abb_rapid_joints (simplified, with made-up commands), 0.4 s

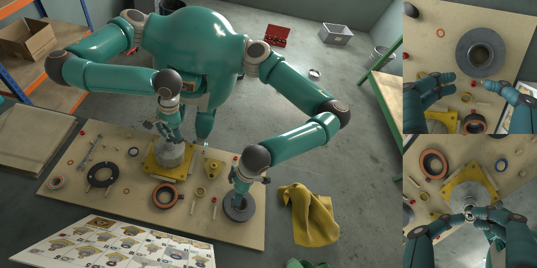R joints 109 38 -65 109 -83 98 39, 391 7 177, 0 0 -100, -56 -83 0, 11, tips 0 -17 130, 12 10 131, -12 13 130. L joints 88 75 -65 106 -89 87 58, 488 268 93, 0 0 -100, 99 11 0, 45, tips 0 32 130, 12 -30 130, -12 -30 130. Torso joints 430. Base. Camera 774 139 766, -59 -4 -81, -23 97 12
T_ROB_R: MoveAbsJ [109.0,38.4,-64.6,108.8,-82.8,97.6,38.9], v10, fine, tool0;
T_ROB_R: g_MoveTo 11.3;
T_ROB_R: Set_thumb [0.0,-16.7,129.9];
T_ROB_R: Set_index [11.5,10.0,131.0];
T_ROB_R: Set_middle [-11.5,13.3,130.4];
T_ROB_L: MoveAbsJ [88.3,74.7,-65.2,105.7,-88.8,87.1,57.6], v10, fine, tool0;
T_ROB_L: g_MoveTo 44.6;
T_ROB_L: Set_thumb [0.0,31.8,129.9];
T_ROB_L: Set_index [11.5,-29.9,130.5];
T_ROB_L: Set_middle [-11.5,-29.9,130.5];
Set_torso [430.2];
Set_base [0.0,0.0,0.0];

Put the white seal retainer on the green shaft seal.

T_ROB_R: MoveAbsJ [108.1,38.2,-65.4,109.1,-83.9,96.8,38.9], v30, fine, tool0;
T_ROB_R: g_MoveTo 0.0;
T_ROB_R: Set_thumb [0.0,-12.0,127.0];
T_ROB_R: Set_index [11.5,7.6,130.2];
T_ROB_R: Set_middle [-11.5,11.3,129.4];
T_ROB_L: g_MoveTo 44.8;
T_ROB_L: Set_thumb [0.0,31.9,129.9];
T_ROB_L: Set_index [11.5,-30.2,130.6];
T_ROB_L: Set_middle [-11.5,-30.2,130.5];
Set_base [-0.2,-0.1,0.0];
